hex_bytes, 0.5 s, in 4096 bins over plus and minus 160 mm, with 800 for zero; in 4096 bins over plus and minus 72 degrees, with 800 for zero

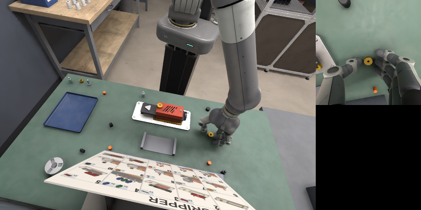R 303 616 307, 0 100 0, 88 0 -48, 38, tips 0 -32 176, 30 29 178, 0 30 178, -30 30 178. Base. Camera 641, 7 80 59, 100 -9 0

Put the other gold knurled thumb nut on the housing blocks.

7FC804818800800800D9F80087C80080078480180077080080077D801800800800
